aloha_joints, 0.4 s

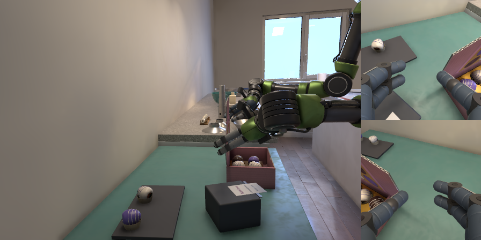R joints 22 7 87 66 -100 23, 602 -225 176, 72 44 -54, 52 -85 0, 36, tips 0 -27 145, 12 26 146, -12 26 146. L joints 20 9 85 65 -99 23, 614 213 176, 70 -45 -56, -54 -84 0, 44, tips 0 31 145, 12 -30 146, -12 -30 147. Torso joints 786. Base. Camera 600 972 394, 19 -97 -18, -98 -18 -4
[0.352, 0.161, 1.481, 1.138, -1.729, 0.410, 0.35, 0.000, 0.031, 0.145, 0.012, -0.030, 0.146, -0.012, -0.030, 0.147, 0.389, 0.127, 1.516, 1.151, -1.739, 0.400, 0.28, 0.000, -0.027, 0.145, 0.012, 0.026, 0.146, -0.012, 0.026, 0.146, 0.786, 0.000, 0.000, 0.000]

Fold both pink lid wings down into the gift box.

[0.346, 0.210, 1.419, 1.136, -1.701, 0.410, 0.35, 0.000, 0.031, 0.145, 0.012, -0.030, 0.146, -0.012, -0.029, 0.147, 0.356, 0.210, 1.410, 1.146, -1.717, 0.384, 0.29, 0.000, -0.027, 0.145, 0.012, 0.025, 0.147, -0.012, 0.025, 0.147, 0.786, -0.020, 0.006, -0.016]
